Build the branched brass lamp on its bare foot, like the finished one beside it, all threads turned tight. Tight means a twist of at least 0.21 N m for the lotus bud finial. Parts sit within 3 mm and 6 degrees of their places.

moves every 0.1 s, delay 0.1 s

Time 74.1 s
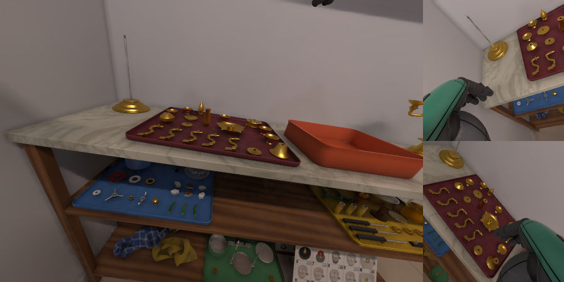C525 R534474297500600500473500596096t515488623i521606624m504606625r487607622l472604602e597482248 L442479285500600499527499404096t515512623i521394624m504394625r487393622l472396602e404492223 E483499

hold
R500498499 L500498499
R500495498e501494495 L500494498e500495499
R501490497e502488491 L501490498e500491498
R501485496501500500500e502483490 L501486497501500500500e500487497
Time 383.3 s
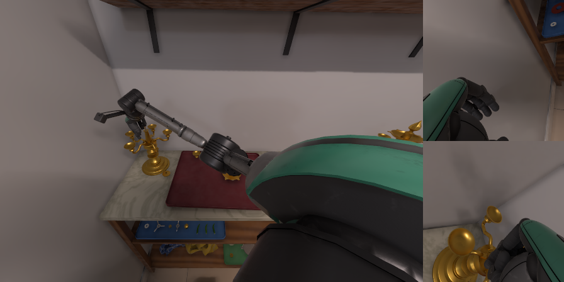C535 R422592384509599508434500575000t521544580i518547624m506544574r490540567l478538559e507569330 L415657232500600494569496427039t515480624i521426625m504426626r488425622l472424609e481598150 E454534

R546522514501508498500e537513506
R545522514501508497500
R545523515501508497500
R544524515501508497500
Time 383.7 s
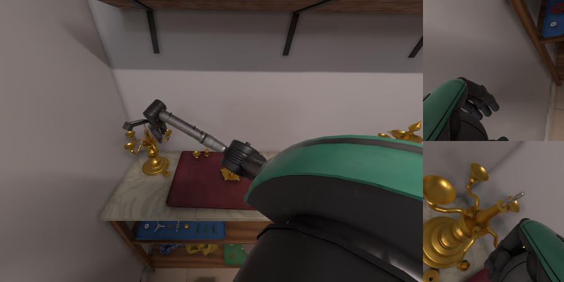C535 R442602391513599509443500582000t521544580i518547624m506544574r490540567l478538559e523576333 L415657232500600494569496427039t515480624i521426625m504426626r488425622l472424609e481598150 E454534

R543524517501508498500
R542525519501508498500
R540527522501508497500
R537528524501507497500
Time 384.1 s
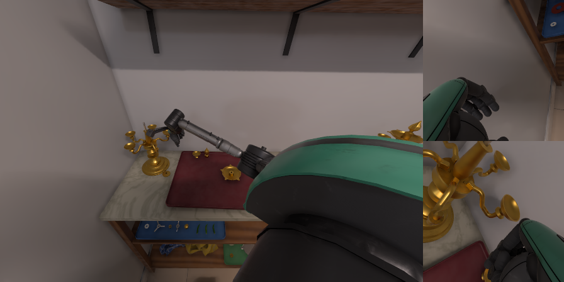C535 R460613398517598508454501589000t521544580i518547624m506544574r490540567l478538559e536579332 L415657232500600494569496427039t515480624i521426625m504426626r488425622l472424609e481598150 E454534

R534530526501507498500
R532531528501508498500
R531530528502508498500
R529529527502507498500
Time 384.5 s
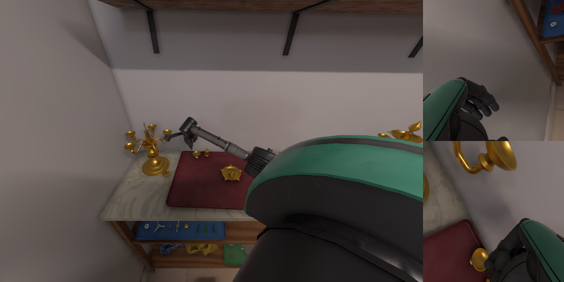C535 R475625410522597507464501593000t521544580i518547624m506544574r490540567l478538559e541581331 L415657232500600494569496427039t515480624i521426625m504426626r488425622l472424609e481598150 E454534

R525525524502506498500
R518519519501504498500
R511512511501503499500
R504505504
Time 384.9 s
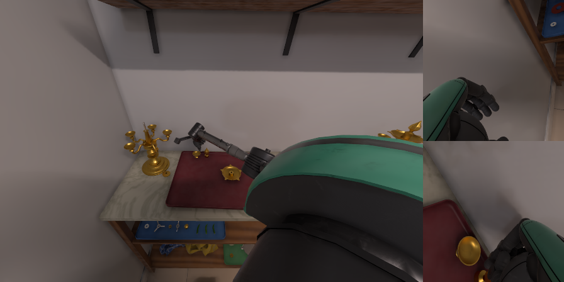C535 R484636419525597507471501596000t521544580i518547624m506544574r490540567l478538559e539581331 L415657232500600494569496427039t515480624i521426625m504426626r488425622l472424609e481598150 E454534

hold
R500499500
hold
R495503502
R487510503
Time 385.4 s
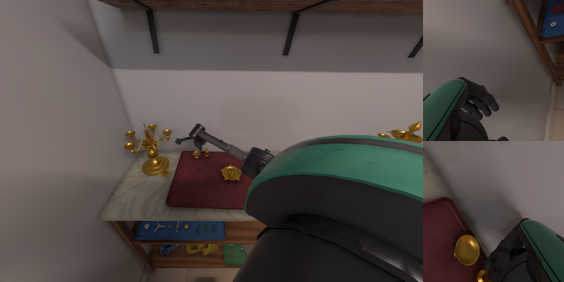C535 R485636420525597507472500596000t521544580i518547624m506544574r490540567l478538559e539581331 L415657232500600494569496427039t515480624i521426625m504426626r488425622l472424609e481598150 E454534

R484514504
R487514503
R493512501
R497511500
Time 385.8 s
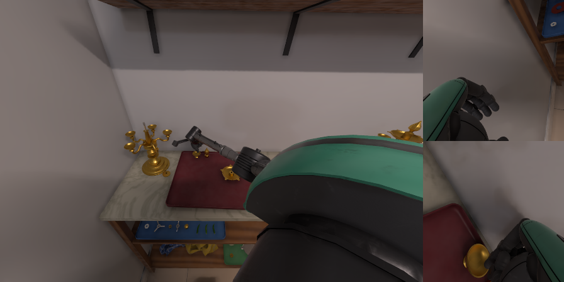C535 R480641421525597507472500596000t521544580i518547624m506544574r490540567l478538559e531581331 L415657232500600494569496427039t515480624i521426625m504426626r488425622l472424609e482598150 E454534

R500508500
hold
R500500500
hold
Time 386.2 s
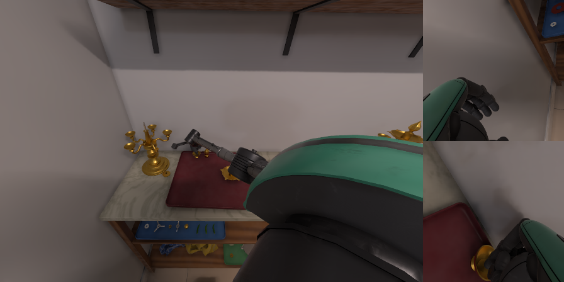C535 R479645421525597507472500596000t521544580i518547624m506544574r490540567l478538559e528581330 L415657232500600494569496427039t515480624i521426625m504426626r488425622l472424609e481598150 E454534

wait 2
R500501500
R498501498
R496500495
R494500491
R493500490i499502501
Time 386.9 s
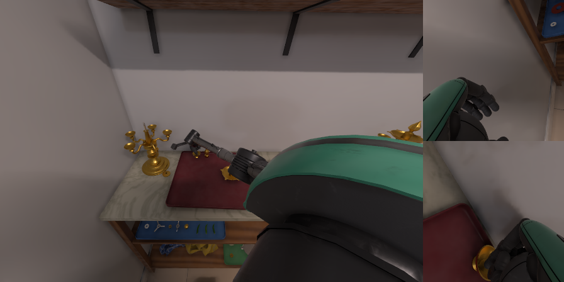C535 R478645420525597507472500596000t521544580i518547624m506544574r490540567l478538559e529582330 L415657232500600494569496427039t515480624i521426625m504426626r488425622l472424609e481598150 E454534

R493500491
R494500493
R496501496
Ri500499500
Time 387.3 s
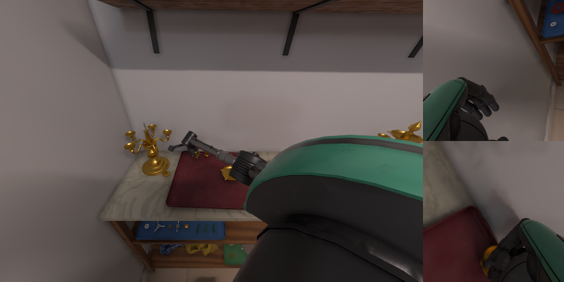C535 R476645417525597507472500596000t521544580i517549625m506544574r490540567l478538559e529583329 L415657232500600494569496427039t515480624i521426625m504426626r488425622l472424609e481598150 E454534

hold
hold
hold
hold
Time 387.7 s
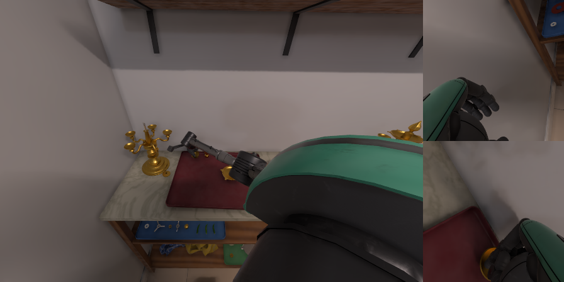C535 R475645416525597507472500596000t521544580i517547624m506544574r490540567l478538559e529583329 L415657232500600494569496427039t515480624i521426625m504426626r488425622l472424609e481598150 E454534

hold
hold
hold
hold
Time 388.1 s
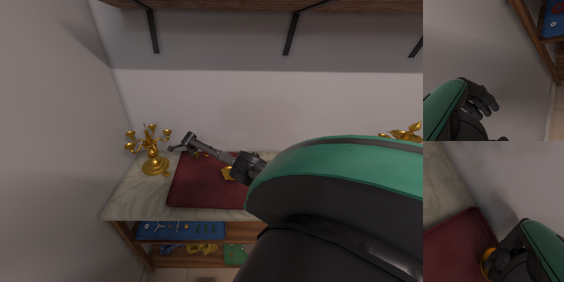C535 R475645416525597507472500596000t521544580i517547624m506544574r490540567l478538559e529583329 L415657232500600494569496427039t515480624i521426625m504426626r488425622l472424609e481598150 E454534

Ri500501500
hold
Ri500502501
Ri500502501
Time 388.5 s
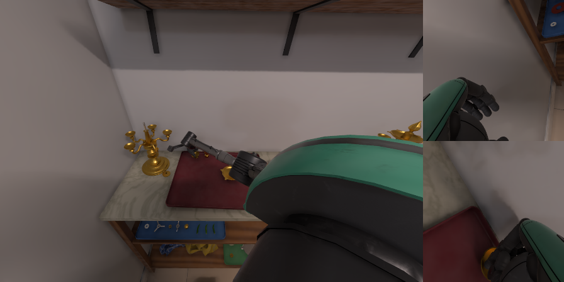C535 R475645416525597507472500596000t521544580i518546624m506544574r490540567l478538559e529583329 L415657232500600494569496427039t515480624i521426625m504426626r488425622l472424609e481598150 E454534

hold
R499500498
R499500496i499501500
R498500493
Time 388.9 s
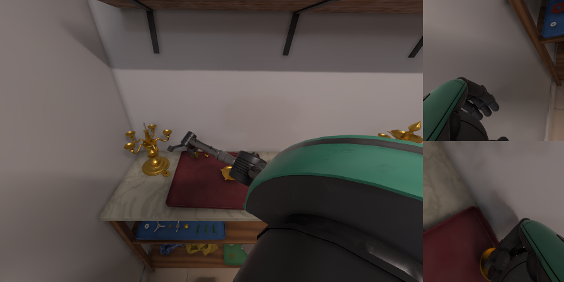C535 R475645416525597507472500596000t521544580i518548625m506544574r490540567l478538559e529583329 L415657232500600494569496427039t515480624i521426625m504426626r488425622l472424609e481598150 E454534

R498499492e507500501
R498499493i500499500e505500501
R498500495
Ri500499500
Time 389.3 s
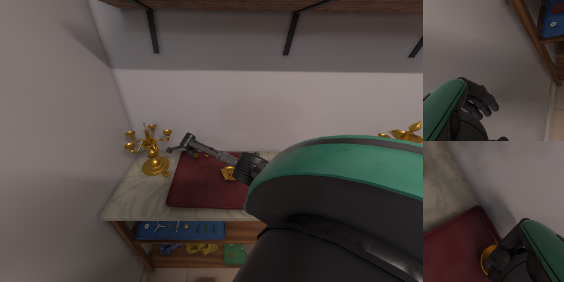C535 R474645413525597507472500596000t521544580i517548625m506544574r490540567l478538559e532584329 L415657232500600494569496427039t515480624i521426625m504426626r488425622l472424609e481598150 E454534

hold
hold
hold
hold
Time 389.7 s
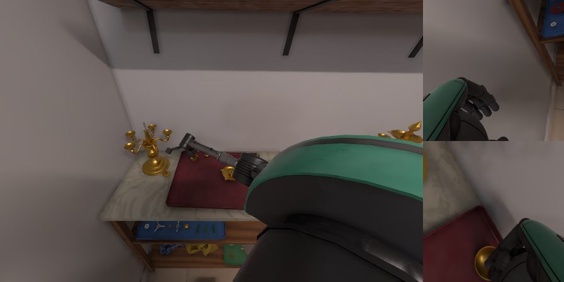C535 R474645412525597507472500596000t521544580i517548624m506544574r490540567l478538559e532584329 L415657232500600494569496427039t515480624i521426625m504426626r488425622l472424609e481598150 E454534

R500499500
hold
R500495500
R500488500
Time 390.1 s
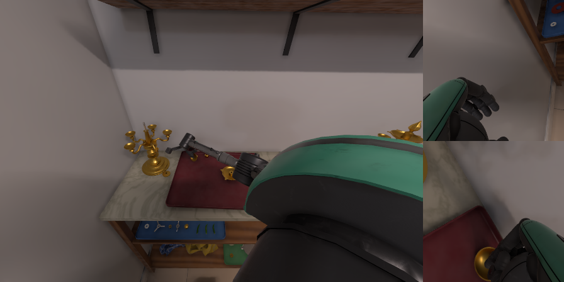C535 R474645412525597507472500596000t521544580i517548624m506544574r490540567l478538559e532584329 L415657232500600494569496427039t515480624i521426625m504426626r488425622l472424609e481598150 E454534

R501481500
R500477500
R500477500
R500480500
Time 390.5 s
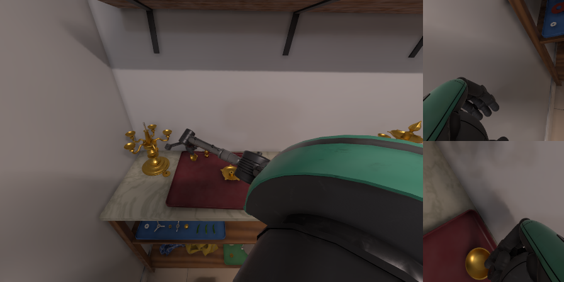C535 R474638413525597507472500596000t521544580i517548624m506544574r490540567l478538559e534583330 L415657232500600494569496427039t515480624i521426625m504426626r488425622l472424609e481598150 E454534

R500487500
hold
hold
hold
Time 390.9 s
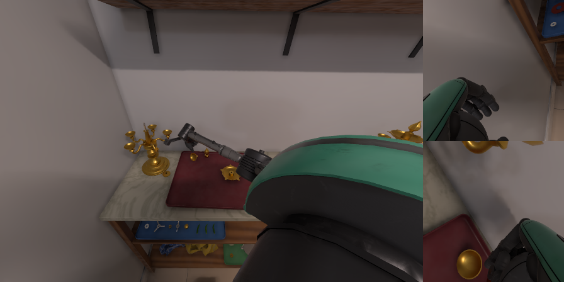C535 R474632413525597507472500596000t521544580i517548624m506544574r490540567l478538559e535582331 L415657232500600494569496427039t515480624i521426625m504426626r488425622l472424609e481598150 E454534

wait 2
Rt500500503i500504501m500500501
Rt499497520i499520504m499501513
Rt496478539i500538504m499517537
Rt495455538i504547500m499541546l501501500
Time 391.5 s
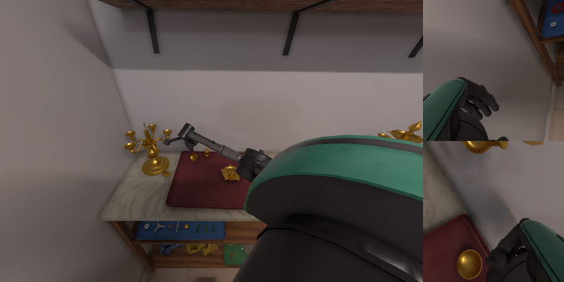C535 R474632413525597507472500596000t520543594i517558627m505543584r490540567l478538559e535582331 L415657232500600494569496427039t515480624i521426625m504426626r488425622l472424609e481598150 E454534

Rt496452521i504536497m501552533
Rt498468505i503519497m501540513
Rt499484498i504514496m501524501
Rm501512499
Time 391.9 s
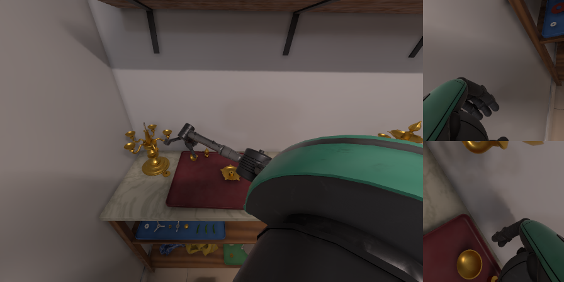C535 R474632413525597507472500596086t516495625i520596627m506594626r490540567l478539559e535582331 L415657232500600494569496427039t515480624i521426625m504426626r488425622l472424609e481598150 E454534

Rt500496499
hold
hold
hold
R501499499500499500500t500501500i500502499m500498500
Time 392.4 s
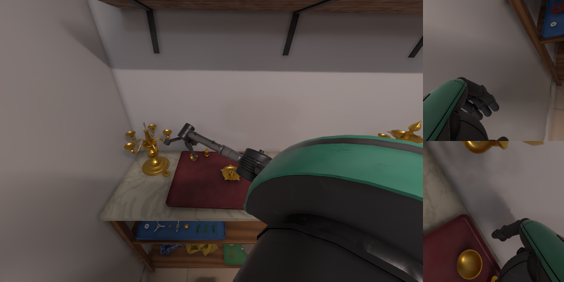C535 R474632413525597507472500596096t515487623i523601626m507606625r490540567l478539559e535582331 L415657232500600494569496427039t515480624i521426625m504426626r488425622l472424609e481598150 E454534

R505499498499498501500t500506502i500497500m500493501
R509498496498496503500t500511501i500492499m500488500
R513497493498495505500t500515501m500488500
R515497492497494506500t500512500i501496498m500488500
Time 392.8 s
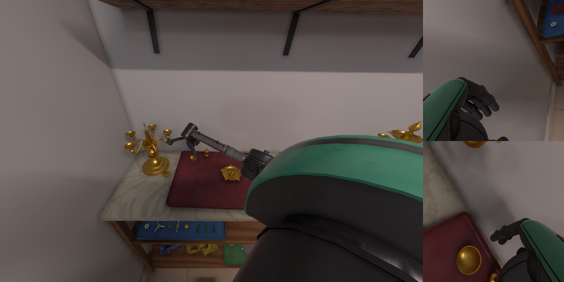C535 R476632411522597507468501595084t515496625i523593627m507596625r490540567l478539559e539582330 L415657232500600494569496427039t515480624i521426625m504426626r488425622l472424609e482598150 E454534

R517498493496492507500t500510499i501493499m500495500
R516499495496491508500t500505500i500494500m500495500
R512502501497492508500t500504500i500494500m500496500
R507506507497493507500t500504500i500498500m500497500r500500499
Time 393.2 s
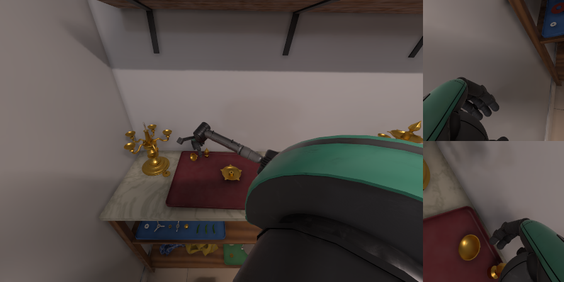C535 R483631409511599504457501590064t515508624i524586625m507587625r490540566l478539559e551582329 L415657232500600494569496427039t515480624i521426625m504426626r488425622l472424609e481598150 E454534

R501510511497494506500t500501500m500498500
R497511514498495505500
R496510513499496504500
R497507510499497503500
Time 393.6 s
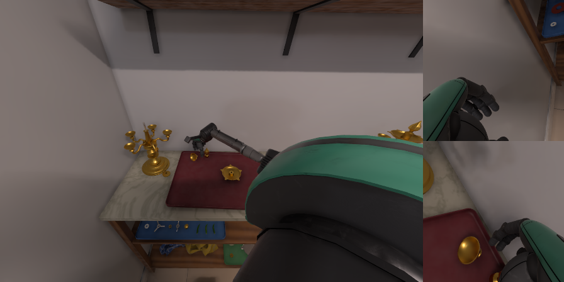C535 R483635413503600501450500587060t515510624i524585625m506585625r490540566l478539559e551581329 L415657232500600494569496427039t515480624i521426625m504426626r488425622l472424609e481598150 E454534

R499504505
hold
hold
hold
